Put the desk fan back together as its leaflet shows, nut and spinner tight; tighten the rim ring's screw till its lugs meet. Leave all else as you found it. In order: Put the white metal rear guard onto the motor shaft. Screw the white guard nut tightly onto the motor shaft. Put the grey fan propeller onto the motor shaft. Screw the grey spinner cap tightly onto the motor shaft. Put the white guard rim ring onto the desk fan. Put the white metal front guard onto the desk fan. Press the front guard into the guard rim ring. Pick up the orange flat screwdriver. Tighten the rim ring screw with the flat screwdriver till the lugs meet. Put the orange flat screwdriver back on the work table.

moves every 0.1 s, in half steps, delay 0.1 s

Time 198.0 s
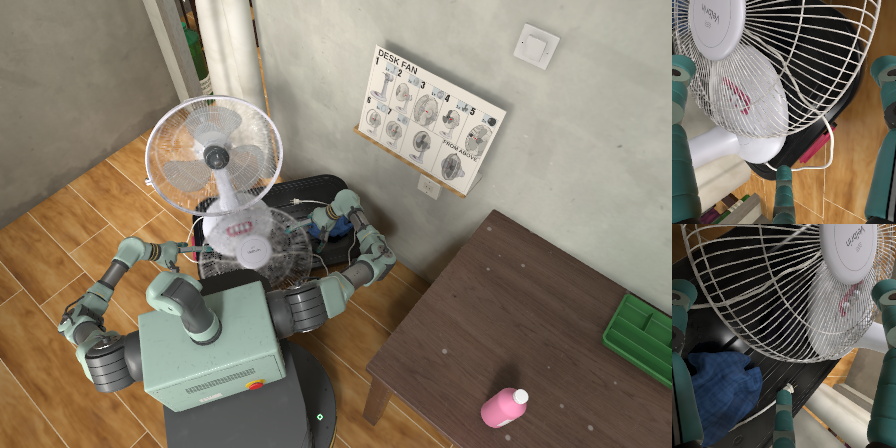C557 R472864475437577496441455567142t500418647i571541646m429541647e531804411 L371865448559576528483546413142t500582647i572459647m429459647e320810363

hold
hold
R498534498 L508534500
R498570500 L516570502
R494592500 L520592504
R490584504 L516586508
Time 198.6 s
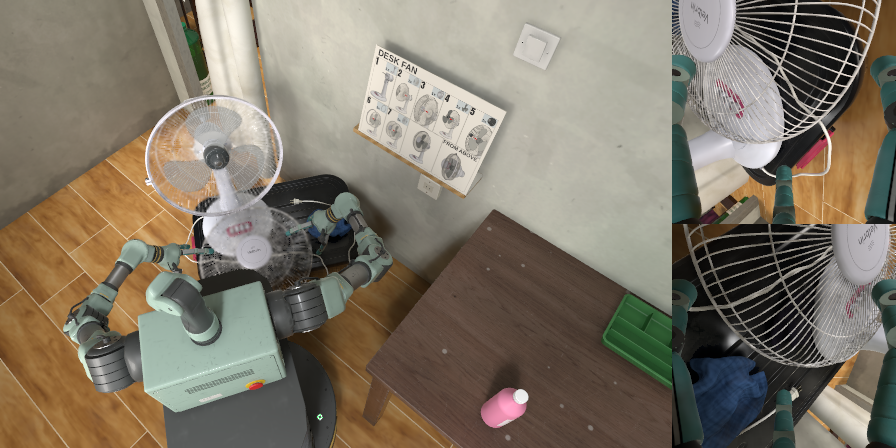C557 R472872475436577496441455567142t500418647i571541646m429541647e526808412 L372874448560575527483546413142t500582647i572459647m429459647e325814364

R484570504 L514574510
R480558504 L514560510
R476538500 L520540510
R476520496 L524520508
R478504492 L522504506
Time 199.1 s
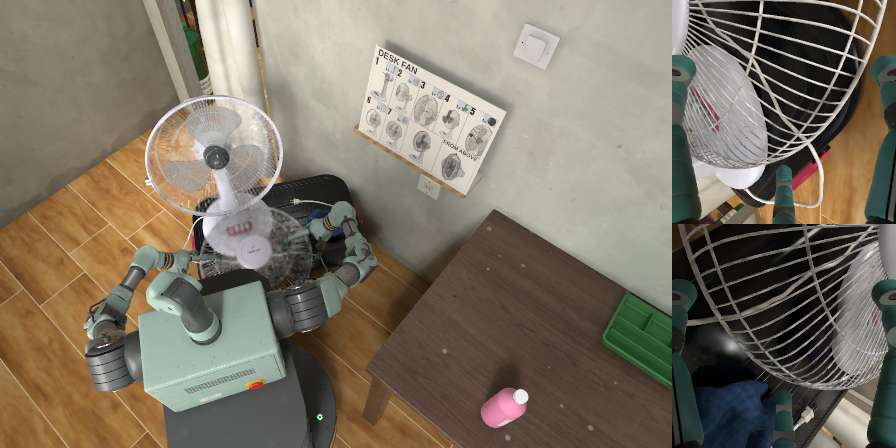C557 R468884476436577496441455567142t500418647i571541646m429541647e517813413 L376886451560575528483546413142t500582647i572459647m429459647e334818368

R480498492 L520498504
R482498494 L516496502
R484498494 L516496502
R484498494 L518496502
R482496494 L520496504m502499500
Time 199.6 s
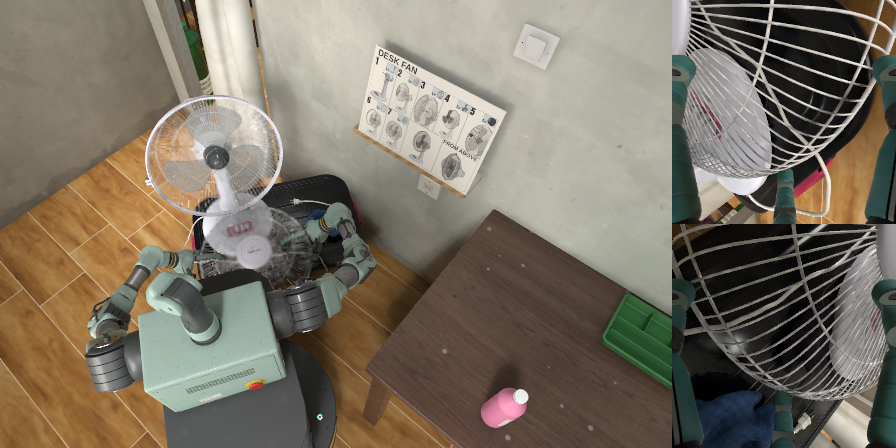C557 R465884475437578497441455567142t500416646i571541646m427540646e517814413 L379886452559576528483546413142t500583646i572459647m426460646e335818369

R484496494t500502501 Lm504498501
Rt500503501m504501501
Rt500505501 Lt500496502m506498502
Rt500506502m506502502 Lt500495502m507499502
Rm507502502 Lm508499502
Rt500506503m508502503 Lt500494502m509499502
